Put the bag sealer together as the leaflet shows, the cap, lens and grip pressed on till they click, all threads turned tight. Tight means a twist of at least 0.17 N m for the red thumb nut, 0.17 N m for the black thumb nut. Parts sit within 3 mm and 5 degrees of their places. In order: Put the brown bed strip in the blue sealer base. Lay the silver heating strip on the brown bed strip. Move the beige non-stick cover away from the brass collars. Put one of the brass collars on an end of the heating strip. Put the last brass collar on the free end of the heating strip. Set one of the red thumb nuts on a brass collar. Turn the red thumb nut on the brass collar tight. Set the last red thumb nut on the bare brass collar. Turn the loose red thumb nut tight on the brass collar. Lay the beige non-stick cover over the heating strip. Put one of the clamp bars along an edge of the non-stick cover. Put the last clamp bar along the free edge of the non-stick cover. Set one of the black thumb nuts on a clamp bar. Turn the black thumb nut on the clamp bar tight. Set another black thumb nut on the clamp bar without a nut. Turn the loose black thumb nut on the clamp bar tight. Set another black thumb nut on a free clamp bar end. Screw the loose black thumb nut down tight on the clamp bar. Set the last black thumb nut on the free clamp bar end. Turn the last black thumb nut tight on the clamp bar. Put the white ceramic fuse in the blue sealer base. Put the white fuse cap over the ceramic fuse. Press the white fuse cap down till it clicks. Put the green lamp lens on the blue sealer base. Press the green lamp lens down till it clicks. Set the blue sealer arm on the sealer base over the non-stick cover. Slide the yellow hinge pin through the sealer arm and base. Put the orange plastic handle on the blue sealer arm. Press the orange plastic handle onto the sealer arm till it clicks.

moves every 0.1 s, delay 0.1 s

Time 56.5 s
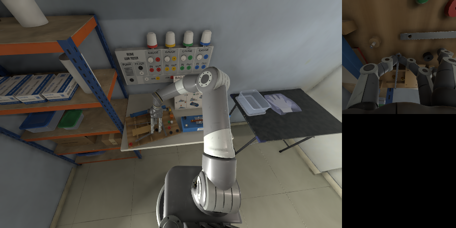C552 R465701389478597496524501403001t500484676i530602674m500509677r470608670e542571347

Rr500492505
R500503500500501500500i500497501
hold
Ri500497501r500495503
Ri500496502r500496502
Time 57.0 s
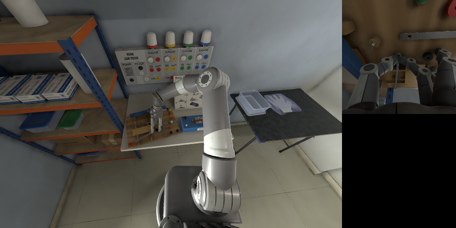C552 R465701389478597495524500403001t500485676i530598675m500509677r470606671e542571347

hold
hold
Rt500512495i500500499m500485493
R500502499t500517492m500477488r500495502
R500500499t500517492i500499500m500476488r500495503
